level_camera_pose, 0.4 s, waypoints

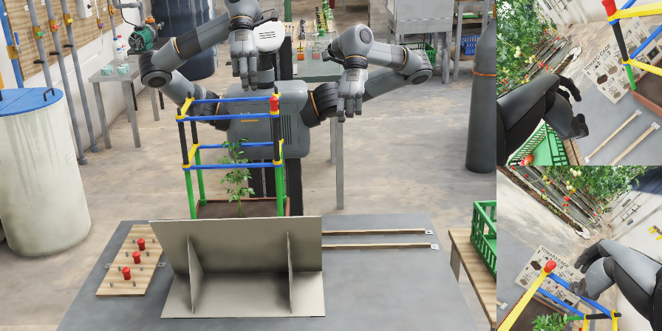R -23 375 1367, 1 100 -7, -7 -7 -100, 31, tips 17 23 124, 26 70 125, 6 70 125, -13 40 66. L 229 509 1405, 1 100 0, 27 0 96, 14, tips 17 -25 107, 26 -68 109, 6 -43 75, -13 -40 67. Base. Camera 910, -3 40 91, 100 8 0
R494594592501600493493493400031t500500500i500500500m500500500r500500500 L557627601501600500527500596014t500500500i500500500m500500500r500500500 B500500500

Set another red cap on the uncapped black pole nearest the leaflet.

R459598601500600494488494401038t500496500i500504500m500504499 L557628601501600500527500596014m500500499
